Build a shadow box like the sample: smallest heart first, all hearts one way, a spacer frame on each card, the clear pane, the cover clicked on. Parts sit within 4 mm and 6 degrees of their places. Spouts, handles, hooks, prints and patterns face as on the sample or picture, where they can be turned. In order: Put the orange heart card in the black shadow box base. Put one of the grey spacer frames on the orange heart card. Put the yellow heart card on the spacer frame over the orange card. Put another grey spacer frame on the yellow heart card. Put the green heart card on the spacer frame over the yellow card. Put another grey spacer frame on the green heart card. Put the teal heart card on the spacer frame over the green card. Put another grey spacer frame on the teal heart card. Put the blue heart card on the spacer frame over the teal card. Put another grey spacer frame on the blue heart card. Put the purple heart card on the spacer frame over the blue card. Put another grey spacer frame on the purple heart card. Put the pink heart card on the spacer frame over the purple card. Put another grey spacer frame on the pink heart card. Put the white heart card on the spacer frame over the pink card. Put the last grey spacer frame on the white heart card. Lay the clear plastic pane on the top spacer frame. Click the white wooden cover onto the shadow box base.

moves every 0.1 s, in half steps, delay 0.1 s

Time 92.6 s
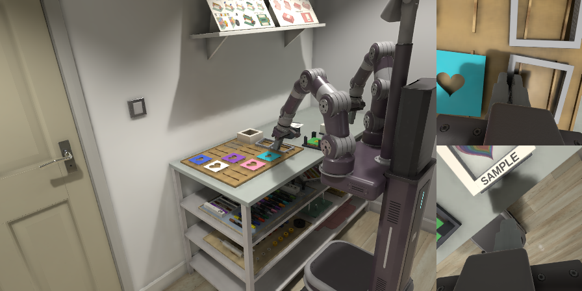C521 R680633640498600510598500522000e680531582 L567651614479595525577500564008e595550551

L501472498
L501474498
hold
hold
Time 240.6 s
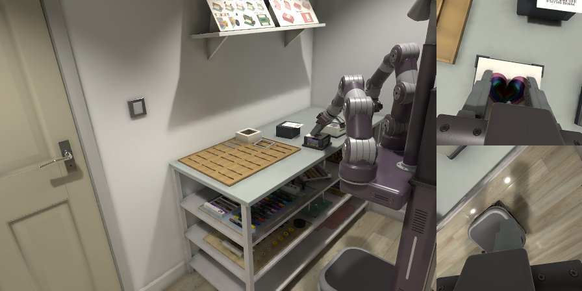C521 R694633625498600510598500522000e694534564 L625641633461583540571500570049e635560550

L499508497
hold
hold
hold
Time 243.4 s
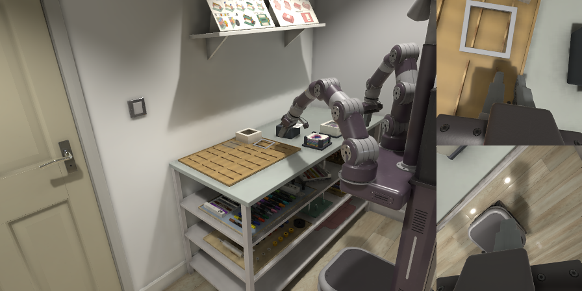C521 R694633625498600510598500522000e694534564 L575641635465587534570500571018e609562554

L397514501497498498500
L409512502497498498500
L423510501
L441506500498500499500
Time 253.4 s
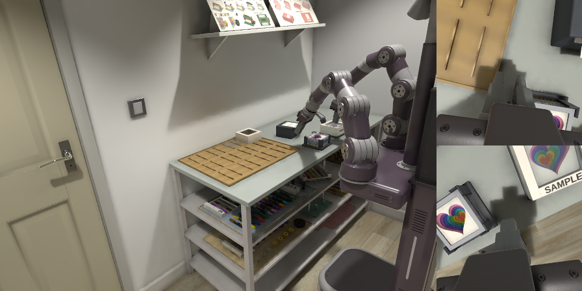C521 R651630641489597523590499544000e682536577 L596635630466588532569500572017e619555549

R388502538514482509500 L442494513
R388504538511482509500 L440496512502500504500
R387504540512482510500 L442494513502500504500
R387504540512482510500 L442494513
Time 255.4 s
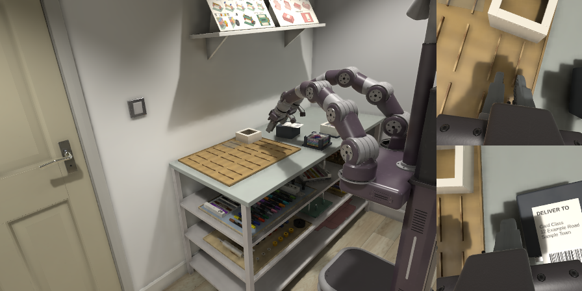C521 R586633665463586535568500573000e652558598 L561633639462586535568500573017e603564555

B516528500
B522539500
L495500497500500500500 B527548500
B530554500
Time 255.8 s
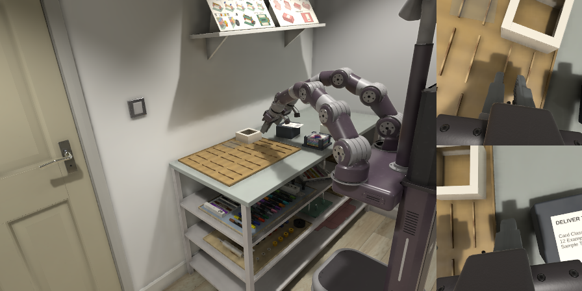C521 R575633663462586535568500573000e641558596 L550633636462586535568500573017e592564553

B532556500
B532557500
B531555500
B528550500
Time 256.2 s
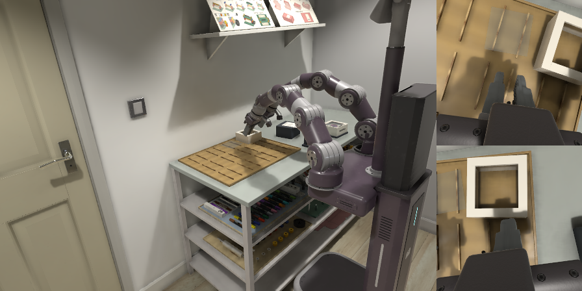C521 R549633657463586535568500573000e615558591 L524633631462586535568500573017e566564548

B524542500
B519533500
B513522500
hold
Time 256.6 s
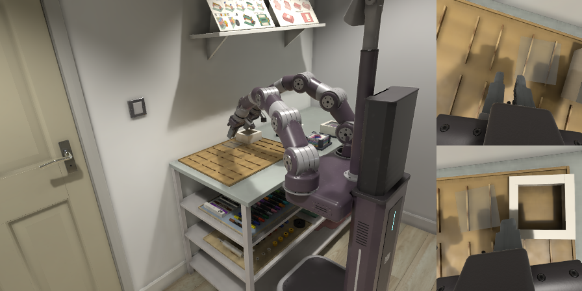C521 R526633653463586535568500573000e593558586 L502633626462586535568500573017e544564543

hold
hold
hold
hold
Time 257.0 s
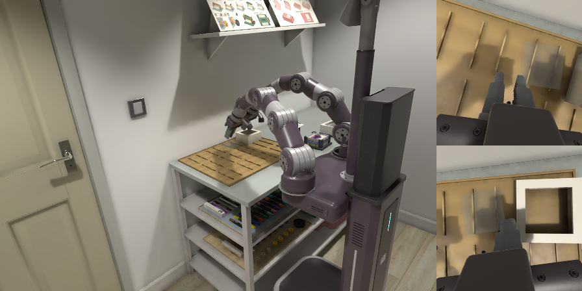C521 R526633653462586535568500573000e592558586 L502633626462586535568500573017e544564543

hold
L499498497
hold
hold
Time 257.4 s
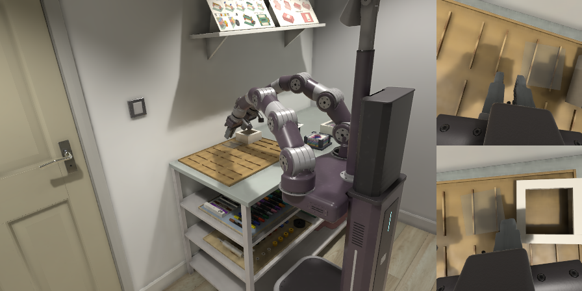C521 R526633653463586535568500573000e592558586 L501633626462586535568500573017e543564543

hold
hold
hold
R488504493 L490502494500500500482
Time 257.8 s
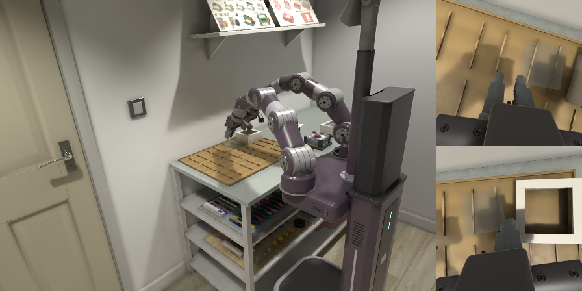C521 R526633653463586535568500573000e592558586 L501633626462586535568500573017e543564543

R471510486 L476508490
R450520478 L457516485
R441524474 L447518483
R447522476 L451514483
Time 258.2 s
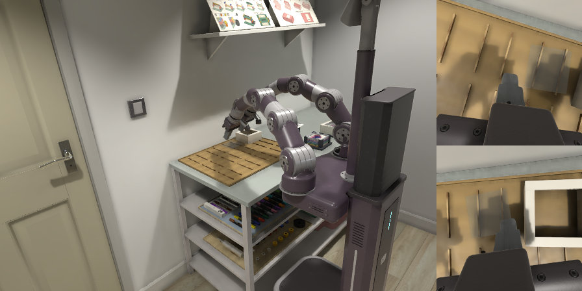C521 R519636650463586535568500573000e587563586 L495636625462586534568500573000e539565542

R461514480 L464510487
R474508486 L478506491502500501500
R485504490 L487504494
R493500496
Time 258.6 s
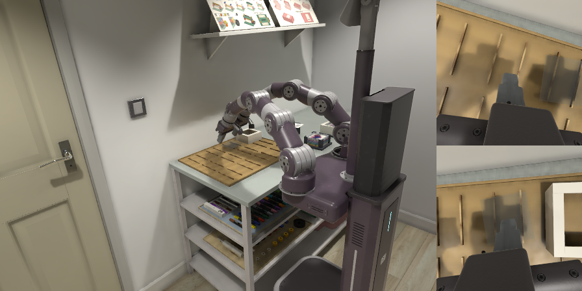C521 R511640647463586535568500573000e583566585 L488638623462586535568500573000e537566542

R499500497 L499498497
hold
hold
hold
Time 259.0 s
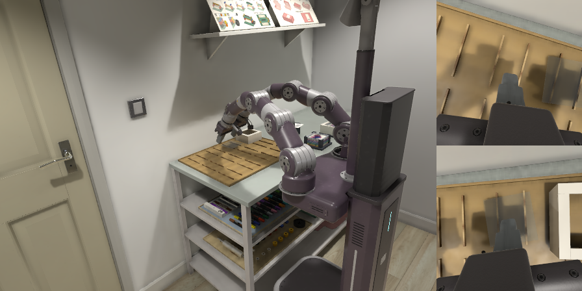C521 R510640646463586535568500573000e582567585 L487638622462586535568500573000e536566542

hold
hold
R503498499
hold
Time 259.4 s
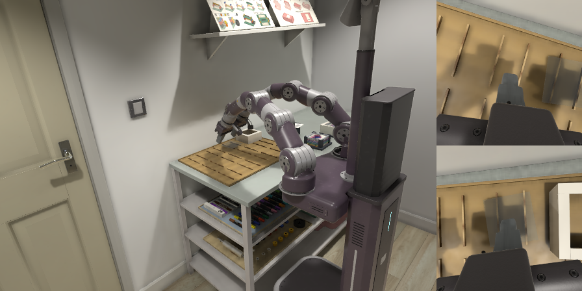C521 R510640647463586535568500573000e582566585 L487638622462586535568500573000e536566542

hold
hold
hold
hold
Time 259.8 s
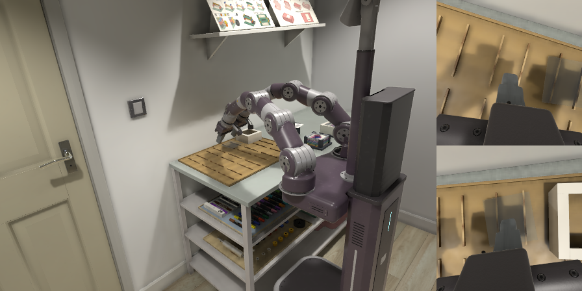C521 R510640647463586535568500573000e582566585 L487638622462586535568500573000e536566542

hold
hold
R491506506
R483520515
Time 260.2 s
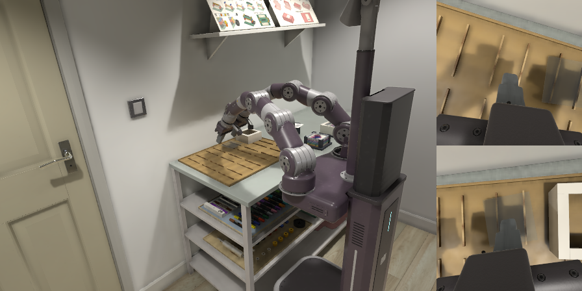C521 R510640647463586535568500573000e582566585 L487638622462586535568500573000e536566542

R479538518
R482550514502500501500
R487546509
R496536502
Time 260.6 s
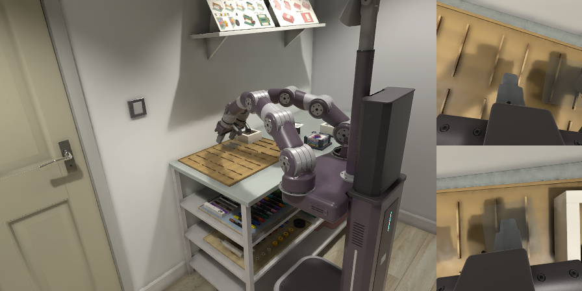C521 R506647650463586535568500573000e579575588 L487638622462586535568500573000e536566542

R501522498
R502512497 L501498498
R499504494
R495500492
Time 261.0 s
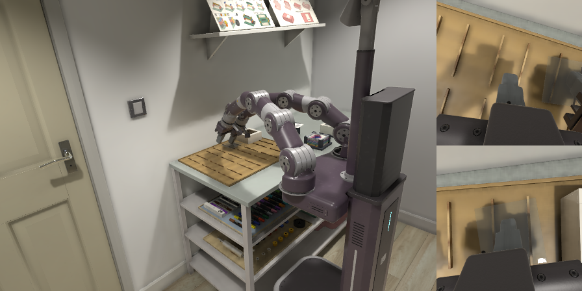C521 R506653651462586535568500573000e578578589 L487638622462586535568500573000e536566542

R494500491
R495498492
R499490494 L503490499
R506480499 L507484504
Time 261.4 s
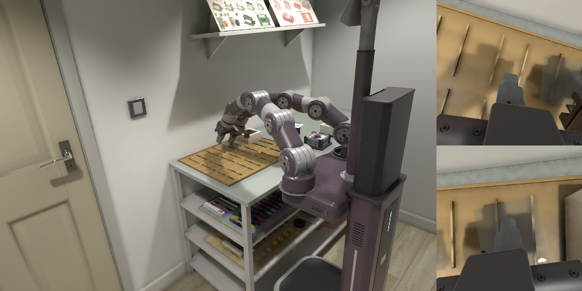C521 R505653649462586535568500573000e577578588 L487638622462586535568500573000e536566542

R525464506 L518486516
R543456515 L531496526
R553456521 L535502534
R551460520 L537506535
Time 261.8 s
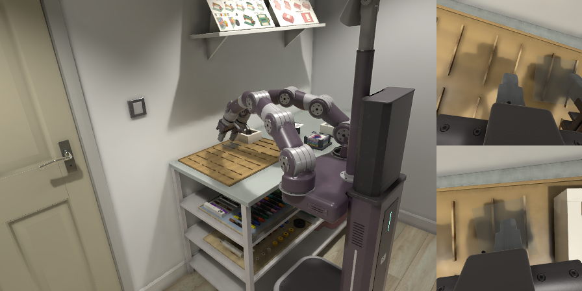C521 R510646651462585535568500573000e582571588 L491636626462586535568500573000e539569545

R541468517 L530508528
R530476512 L523504519
R520484506 L514502511
R513490501 L507500507
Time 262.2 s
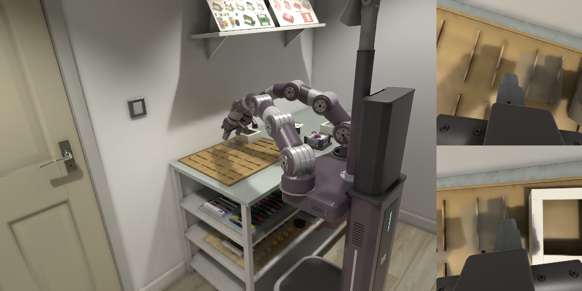C521 R517641655462585535568500573000e586567589 L496638632462586535568500574000e540572548

L503500502
R503496499
hold
hold
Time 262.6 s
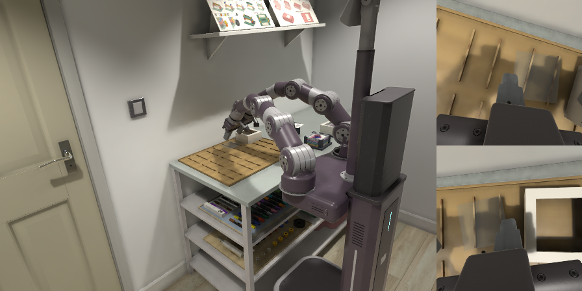C521 R519640655462586535568500573000e587566589 L497638633462586535568500573000e541573549

R495506504500498500500 L494504501
R489514510 L490512508500498500500
R482524517500496500500 L483524515500494500500
R478532519500496500500 L482534517500494500500
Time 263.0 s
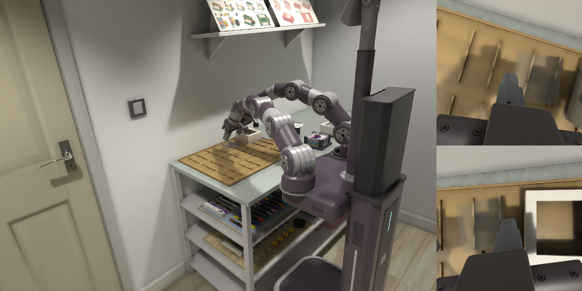C521 R518641657462586535567500574000e586568590 L496639634462586535568500574000e540576550

R484540514500496500500 L485540512
R491542506 L492542505502498501500
R497536501 L498534499
R499528497 L502526497
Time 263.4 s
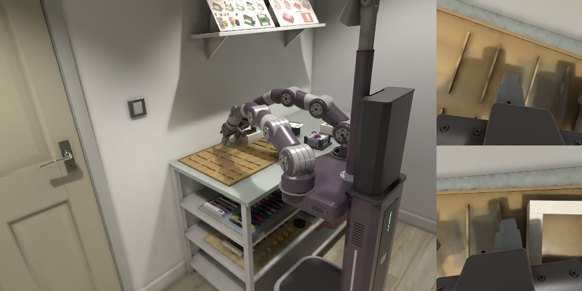C521 R515649660462586533566500575000e583576594 L493648637461586533565500576000e538585553

R499516497 L502516497
R500510496 L501512498
R500504496 L503504499
R497500493 L503500502
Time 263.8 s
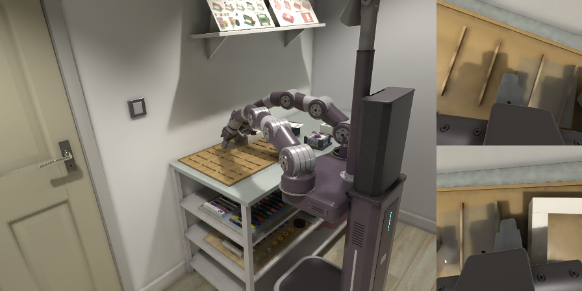C521 R514654660461586534566500576000e582579594 L493653637461586534565500576000e538588554

R495498492 L505498503
R495498492 L506498502
R497498493 L506498502
hold
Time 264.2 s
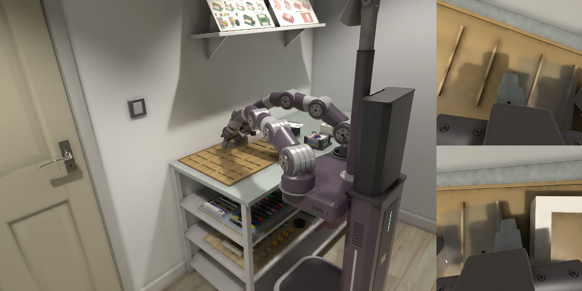C521 R514654659462586534566499575000e582579594 L494653638460586533565501576000e539589554

hold
hold
hold
hold
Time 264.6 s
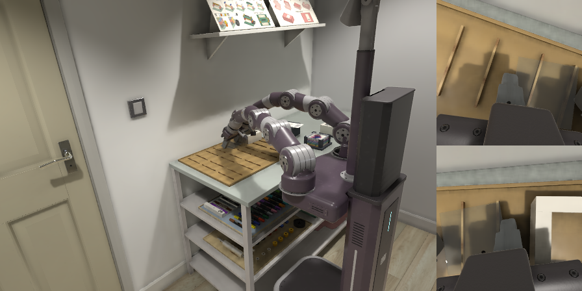C521 R514654659462586534566499575000e582579594 L494653638460586533565501576000e539589554

R497484493 L504484500
R497466493 L506466502
R500442493 L506440502
R504428490 L510426499
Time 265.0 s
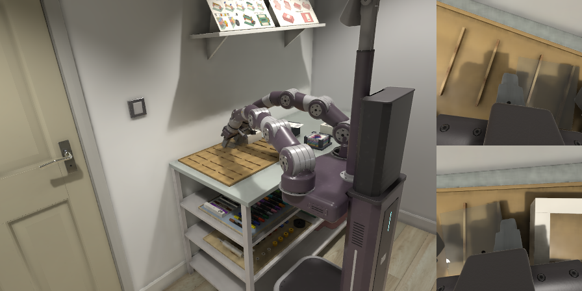C521 R514652659462586534566499575000e582577594 L494650638460586533565501576000e539588554

R517434485497500501500 L525432494503502495500
R533452481497500498500 L541450491503502492500
R553472476495500497500 L562470485501502491500
R568484472493500496500 L576484481502502489500
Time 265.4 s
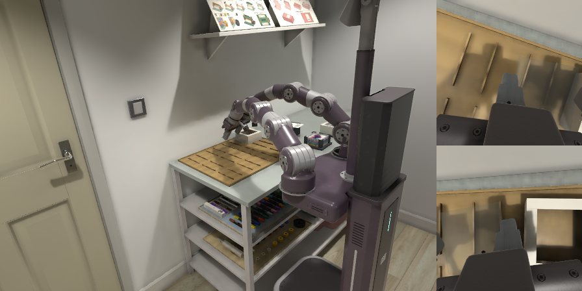C521 R518640658463586534566499575000e586568591 L498638637462586533565499576000e541579552

R579492469493500496500 L588492477502502489500
R585496466493502496500 L593494476503502488500
R586498464493502496500 L596496475503502488500
R588498466493502496500 L596494475503502488500
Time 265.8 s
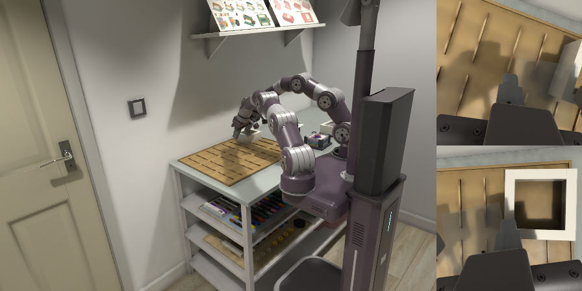C521 R533638653465588532566499575000e595558587 L513637632467588534566496575000e548568547

R588498466493502496500 L596496475505502489500
R586498464 L594496474505504489500
R586498464 L594496474505504492500
R588500466497502498500 L596496475505502492500
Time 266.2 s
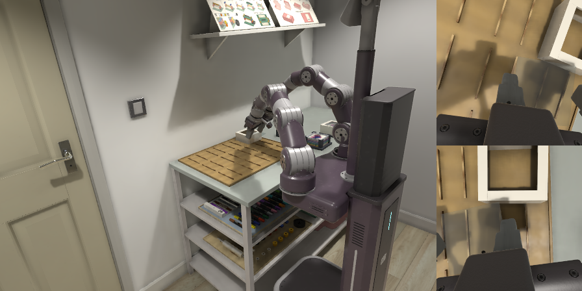C521 R554637647468590530567499574000e608547580 L534637626474590536567490574000e557558540

R589500464 L596496475505502492500
R589500464 L596498475508502491500
R586500464 L594498474508502491500
R586500464497502501500 L594496474509502494500
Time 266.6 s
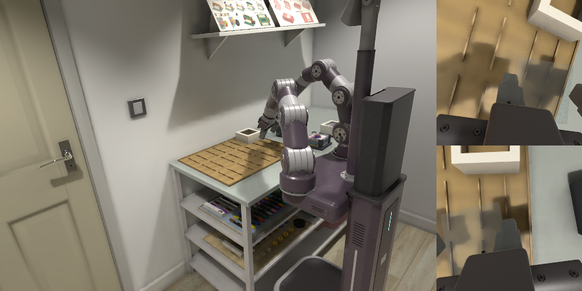C521 R570637642469590530568499573000e615543575 L550637621477590538567486573000e563555537

R588498466 L594496474509502494500
R589498464499502502500 L596498475509502494500
R586500464501502503500e540488463 L594498474510502495500
R585500466501502503500e535484470 L593496476510502495500
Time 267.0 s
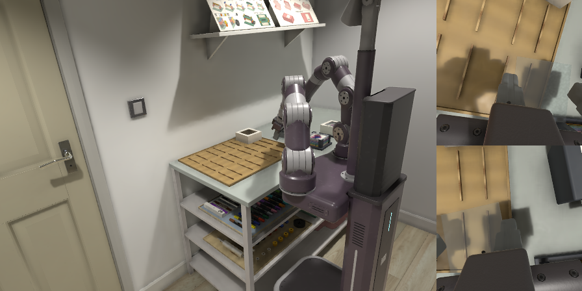C521 R589637636469590531569499573000e625541568 L569637616480588542567481572000e571552531

R581500466501502503500e530484474 L589496476510502495500
R577500468501500503500e527486477 L583496477509502496500
R571502469502500504500e523488482 L579496479509502496500
R568500472502502504500 L574496480509502496500
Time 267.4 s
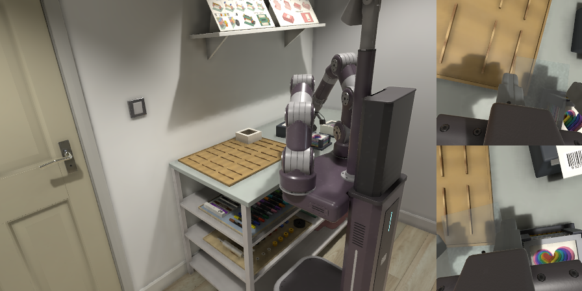C521 R608637630467588533569499572000e632537561 L588637610481586548567475570000e580551526

R564500474502502504500 L570496483511500497500
R558500475 L565496484510500499500
R547500478501500503500 L553496486508502498500
R535500482501500503500 L541496491507502497500
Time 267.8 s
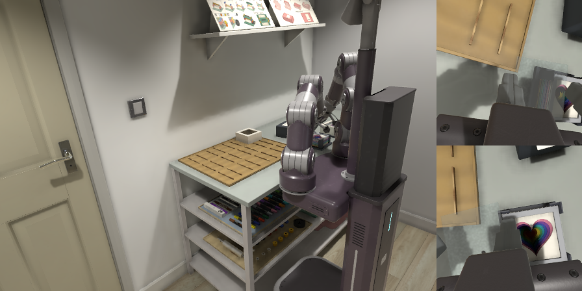C521 R620637626465587536570499571000e635537557 L600637606481583552567472569000e585552524

R523502486501500503500 L528498494
R514500490 L518496497504500498500
L512496500
hold
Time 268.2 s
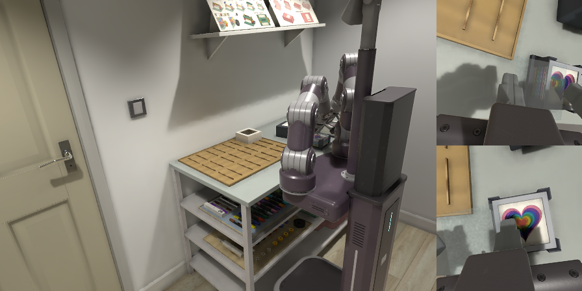C521 R626637624464586537570499571000e636538555 L605637605481582554567470568000e587553523

hold
L502496501
hold
hold
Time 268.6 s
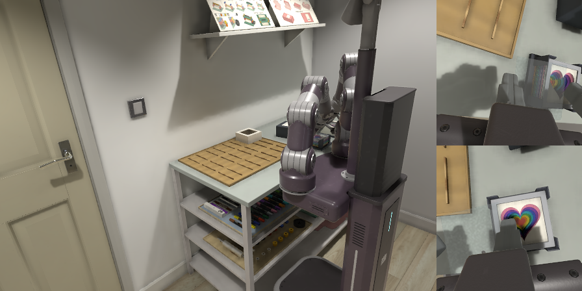C521 R626637624464586537570499571000e636538555 L606637605481582555567470568000e587553523

R506502506499500502500e506496520 L512496515e500502500
R515502521 L521496530e513516520
R529504540 L533498549
R538506552 L543500560
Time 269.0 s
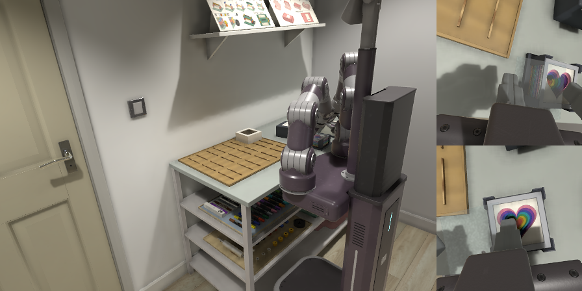C521 R629637627464586537570499571000e639538561 L608637608481582554567470568000e590556526

R537510554 L543504560
R532512546 L537508554
R520518529 L524514537
R508522510500502500500 L513518517504502498500
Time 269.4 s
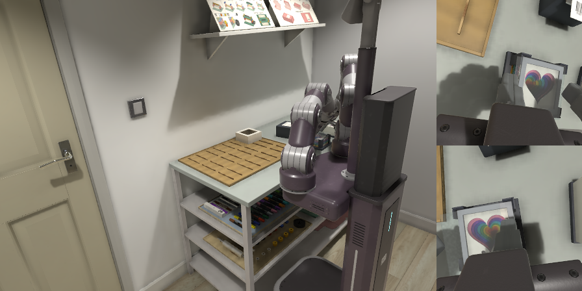C521 R636639638464586537570499571000e642540570 L615639618481582554567471568000e594562533

R500520500 L506516506
R498512496 L503510502
R496506495
hold
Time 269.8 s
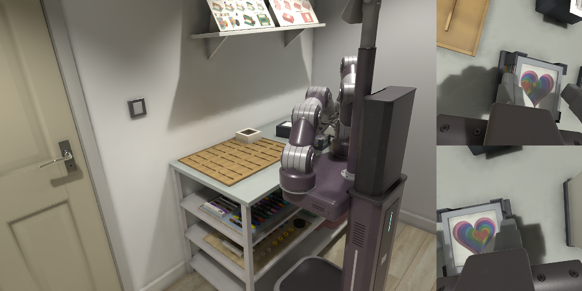C521 R638643640465586537571498570000e643543573 L617642621482582555567470568000e595566535

hold
R498502496 L499500497
R498502499 L498500496
R502502501 L497500493
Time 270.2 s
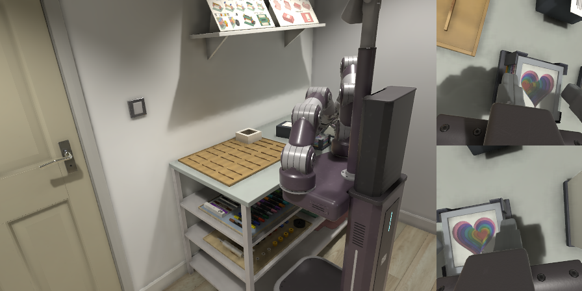C521 R638643640465586537571499570000e644543573 L617642621482581555567469567000e595566535

R503502502 L494498494
hold
R503502502500500500500 L497500498
hold
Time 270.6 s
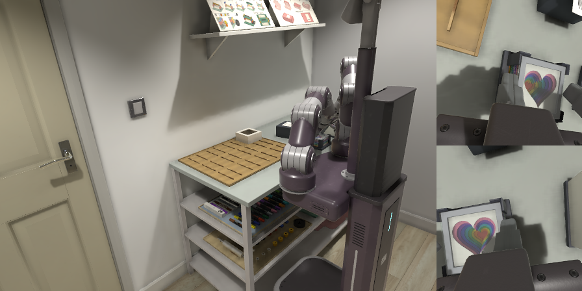C521 R638643640464586537571500571000e644543574 L616643620482581556567469567000e595565534

hold
hold
hold
hold
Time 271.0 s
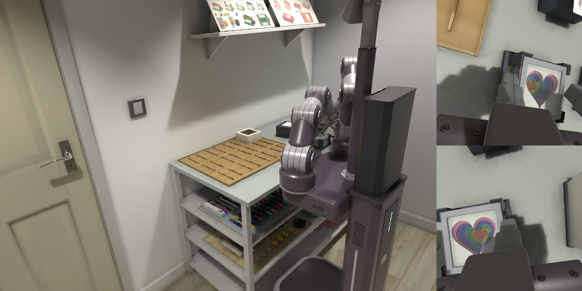C521 R638643640463586536571500571000e644543574 L616643620482581555567469567000e595565534

hold
hold
hold
hold
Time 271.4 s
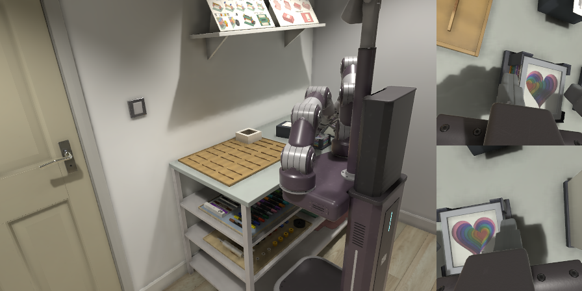C521 R638643640463586536571500571000e644543574 L616643620482581555567469567000e595565534

hold
hold
hold
hold
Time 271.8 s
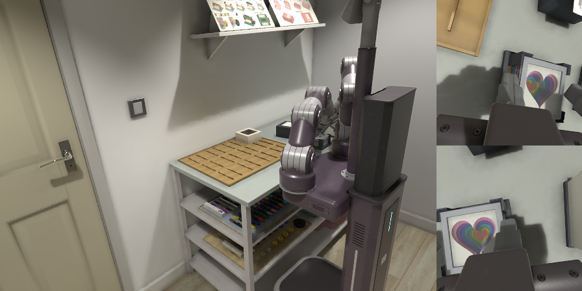C521 R638643640463586536571500571000e644543574 L616643620482581555567469567000e595565534

hold
R500488500 L499486497
R499476502 L496474495
R488470504 L483468482497500501500
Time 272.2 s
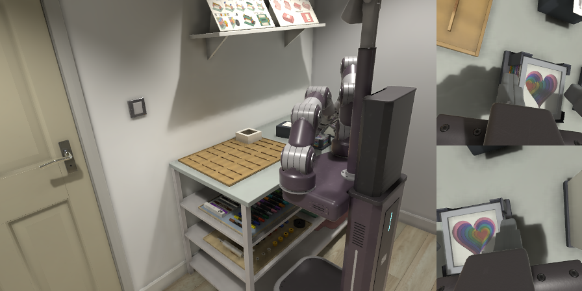C521 R638643640463586536571500571000e644543574 L616642620482581555567469567000e595565534

R472472506498500499500 L467470465496498500500
R460480510497502498500 L452476449494496498500
R453486515498502496500 L441486437494496498500
R448490519498502496500 L433490430491494499500
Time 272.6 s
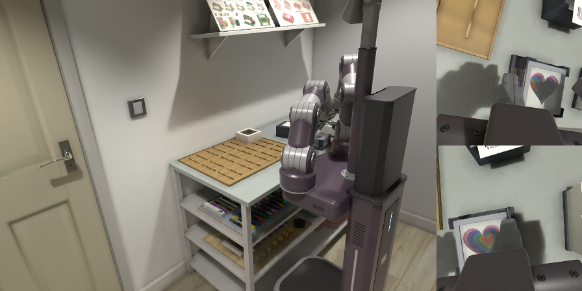C521 R634638642465586536571500570000e641540572 L610636614482583553566470569000e590557529

R445492520 L431492426491494499500
R444494521498502499500 L429492422489494498500
R442494520498502499500 L424492419489494498500
R440492521498502499500 L420492417488494500500
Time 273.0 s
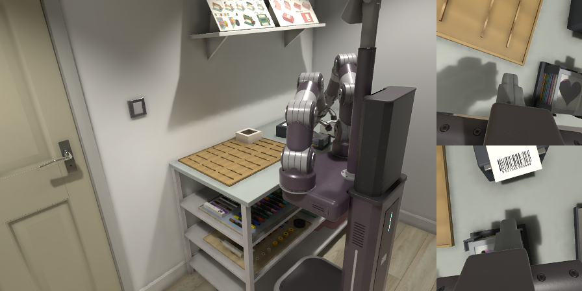C521 R621637647468588534572500569000e635540576 L595634597482586547563473573000e579545516

R438492520498502499500 L420494414488492500500
R438492523498504499500 L420492414489492498500
R438494523e485504512 L420492414489492498500e461460445
R438494523500502500500 L420492414489492498500
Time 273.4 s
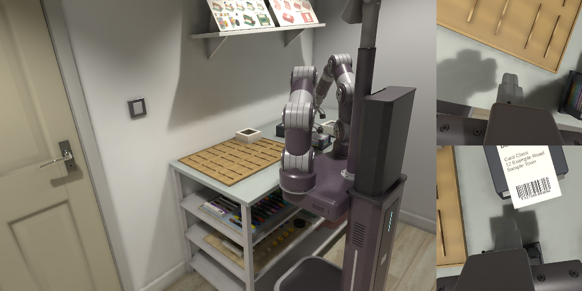C521 R610636652469589534573500568000e631540578 L580633582481589542560477577000e572540506

R440494521500502500500 L420494414488492497500
R441494519 L421496415488494497500
R442494520500502500500 L425496417489494498500
R446496518 L430496423491492499500
